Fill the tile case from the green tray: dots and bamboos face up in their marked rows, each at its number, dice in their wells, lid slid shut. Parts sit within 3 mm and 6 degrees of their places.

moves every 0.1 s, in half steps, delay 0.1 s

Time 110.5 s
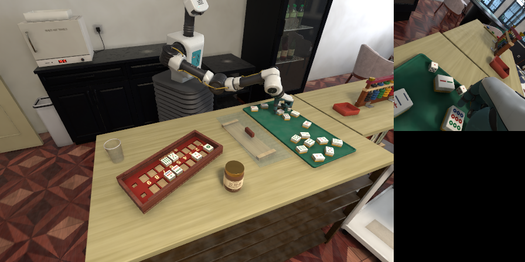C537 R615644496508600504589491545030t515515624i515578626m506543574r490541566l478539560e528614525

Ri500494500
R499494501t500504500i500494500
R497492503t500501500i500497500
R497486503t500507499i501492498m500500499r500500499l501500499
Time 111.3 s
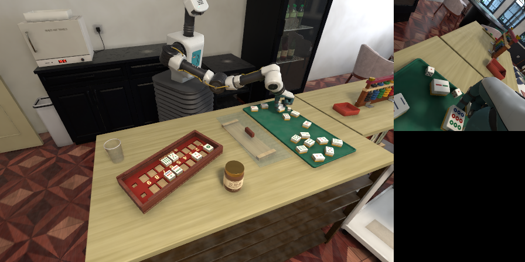C537 R613636494508600504589491545021t515521624i515570625m506543570r490540563l479539556e528612524

R422454446m500500497l501501498
R408478432m500500497r500500497l500500498
R402494427
R400498425m500500497r500501497l500500498
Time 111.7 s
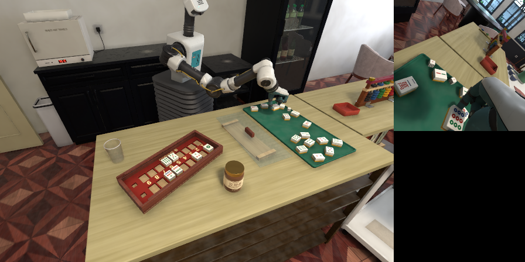C537 R597630482509600504589491544021t515521624i515570625m507543567r490540560l479539554e521618515

R400498428
R402496429
R402496429m500501498r499501498l500501499
R403496428
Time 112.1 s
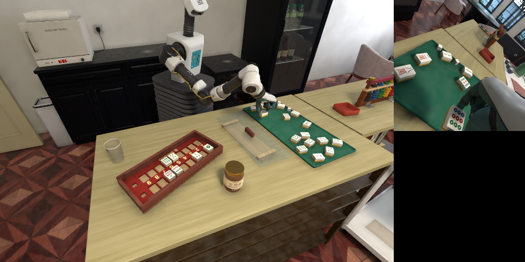C537 R577630467509600504589491545021t515521624i515570625m507544564r490541557l479540552e508624503

R402498427
R403496428501502501500m500501499r500501499l500501499
R400496428500514500500
R402498429500526500500
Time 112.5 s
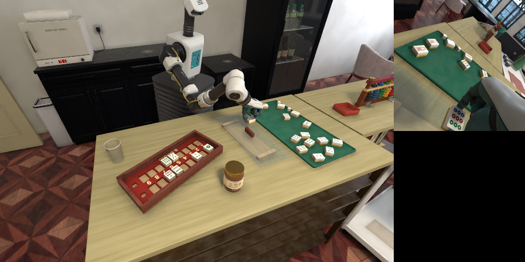C537 R560630454508600504590491544021t515521624i515570625m507545563r490542556l478541551e496624493

R400496428500534500500
R402496429500536500500
R402496429499538499500
R402498429499540499500
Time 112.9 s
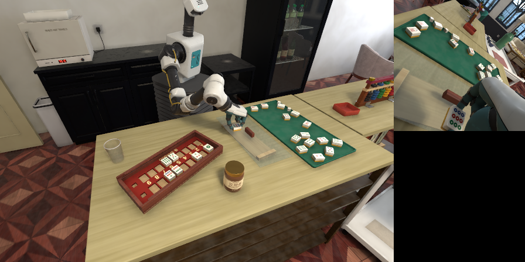C537 R540630439509600502597491522022t515521624i515570625m507545562r490543556l478541551e475626484

R402496429500540500500
R405496429501538499500
R405496429499538499500
R402496429499538499500
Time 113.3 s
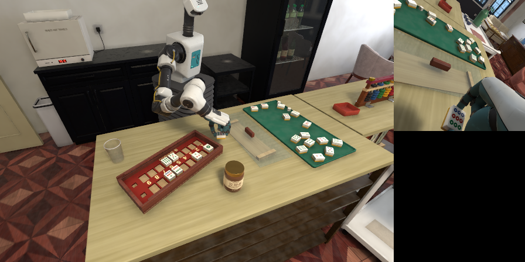C537 R519630422510599499599490492022t515521624i515570625m506545562r490543556l478541551e447621479

R402496429499538499500
R402496429500538500500
R402496429500538500500
R402496429499538499500
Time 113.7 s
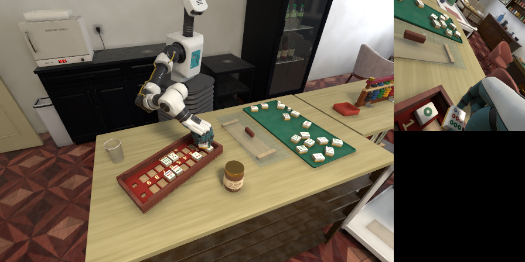C537 R502630409510599497595489469022t515521624i515570625m507545562r490543556l478541551e434614478

R402496429499540499500
R402496429499540499500
R405496429500538500500
R409496433499536501500
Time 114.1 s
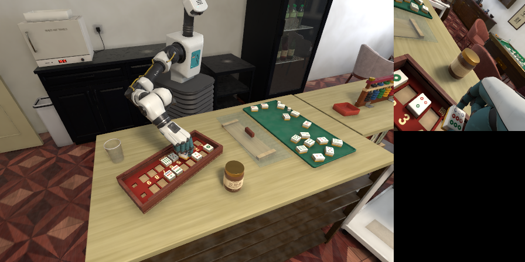C537 R482630394510599494583488445022t515521624i515570625m506545562r490543556l478541551e423605479

R421496444499530501500
R434496456497522500500
R462496476
R485496492499504501500
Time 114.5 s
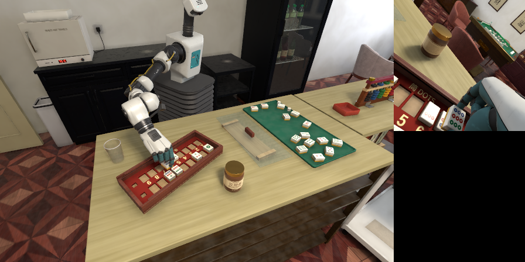C537 R467630382509599492571488431022t515521624i515570625m507545562r490543556l478541551e424603477

hold
R502496507
hold
hold
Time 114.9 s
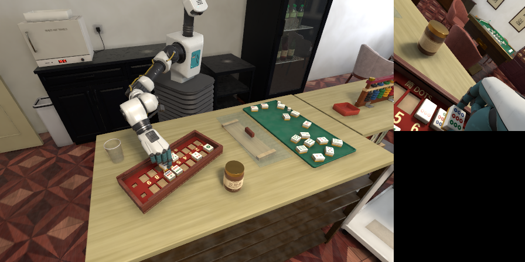C537 R467630382508599491571488431022t515521624i515570625m507545562r490543556l478541551e424603477

hold
B501496500
Rt500515497 B503486499
B506473499
R496502496501500499500 B508464499
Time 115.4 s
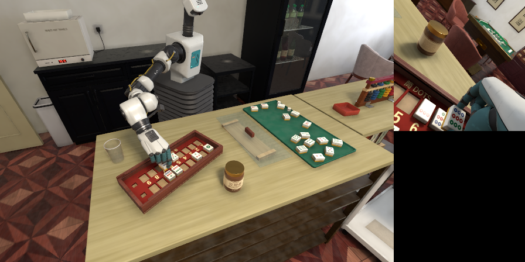C537 R466629381508599491571488431022t515521624i515570625m507545562r490543556l478541551e424603476

B508464499
B506473499
B503487499
hold
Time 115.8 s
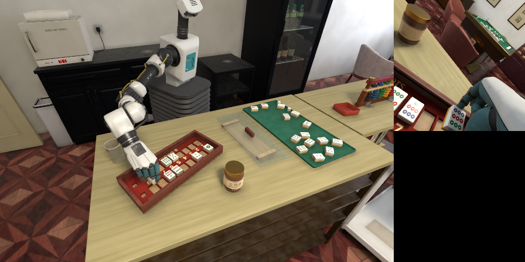C537 R458632366509599493571489430021t515521624i515570625m506545562r490543556l478541551e418603463

hold
hold
hold
R496504499
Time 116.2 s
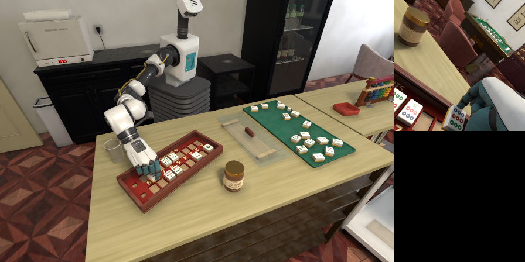C537 R459630368508599491571488430021t515521624i515570625m506545562r490543556l478541551e417603463

hold
hold
hold
hold
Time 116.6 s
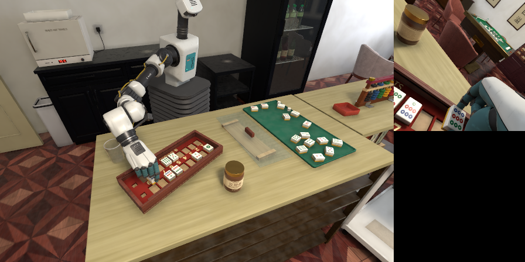C537 R458630367508599492571488430021t515521624i515570625m506545562r490543556l478541551e417603463

hold
R497518503503500500500
R494540503504502501500
R494552503
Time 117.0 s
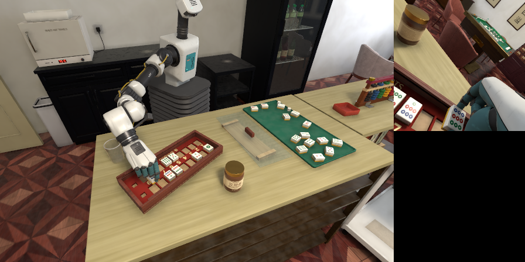C537 R458633367508599493571489430021t515521624i515570625m507545562r490543556l478541551e418605463

R496548504501500501500
R499536504
R499526504
hold
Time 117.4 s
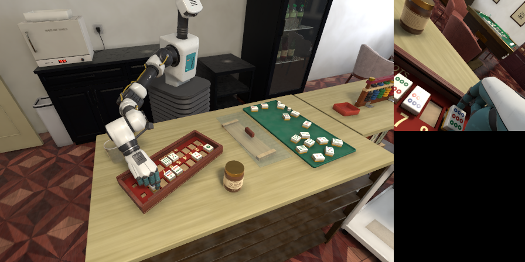C537 R457642367507600494570491430021t515521624i515570625m506545562r490543556l478541551e418608464

R499502504
hold
hold
R500496506t501507499i501493499
Rt501500500i500499500
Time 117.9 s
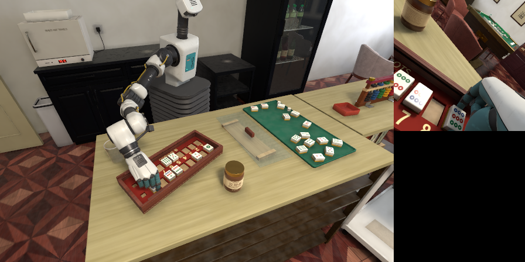C537 R457643367507600494570491430022t515521624i515570625m507545562r490543556l478541551e418608464

R499492504t500498500i500502500
R499488504t500496500i500504500
R497482506t500495500i500504500
R499474507t500497500i500504500m500500501r500500501l500500501
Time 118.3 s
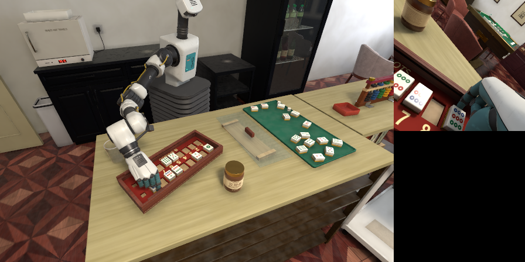C537 R457642367507600494570491430026t515518624i515574626m507545562r490543556l478541551e418607464

R503458508t500499500i500502500m500499505r500500503l500499503
R510444512499496499500m500498507r500499503
R533436530496486499500m500498508r500498507l501498505
R557440550493476499500m500500506l500500503
